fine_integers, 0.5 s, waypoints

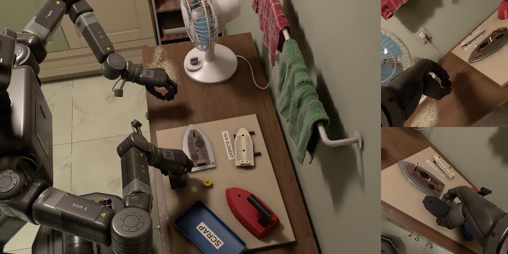R 431 -91 69, 1 -1 -100, 100 2 1, 45, tips 15 17 125, 24 77 126, 6 77 126, -10 43 56, -22 42 51. L 455 214 73, 36 -8 -93, -90 21 -37, 20, tips 15 -29 124, 23 -62 126, 6 -65 126, -10 -41 64, -21 -39 58. Camera 422 -836 1343, 6 58 -82, 98 -19 -6
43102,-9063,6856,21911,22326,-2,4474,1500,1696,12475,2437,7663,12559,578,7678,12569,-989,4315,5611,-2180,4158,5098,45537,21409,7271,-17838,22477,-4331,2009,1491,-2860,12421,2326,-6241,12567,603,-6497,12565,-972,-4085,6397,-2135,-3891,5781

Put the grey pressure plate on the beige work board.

41749,-11854,3428,19108,24758,-7,3006,1639,3398,12174,2269,6830,12432,545,6900,12391,-1000,4339,5601,-2143,4158,5093,45536,21391,7273,-17839,22474,-4329,1663,1503,-3140,12363,2301,-6132,12541,603,-6292,12478,-975,-4091,6407,-2108,-3889,5786
